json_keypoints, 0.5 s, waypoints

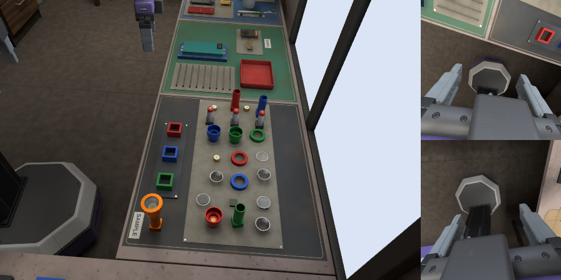R 303 -193 312, 0 0 -100, 0 -100 0, 94. L 581 82 230, 0 0 -100, 0 -100 0, 94. Base. Camera 679 -745 722, 8 65 -75, 100 -7 4
{"right": {"points": [302.6, -192.8, 432.2, 302.6, -135.8, 312.2, 302.6, -249.8, 312.1]}, "left": {"points": [581.2, 82.0, 350.2, 581.2, 25.1, 230.2, 581.2, 139.1, 230.3]}, "base": [0.0, 0.0, 0.000]}

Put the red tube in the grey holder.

{"base": [22.4, 0.3, 0.029]}
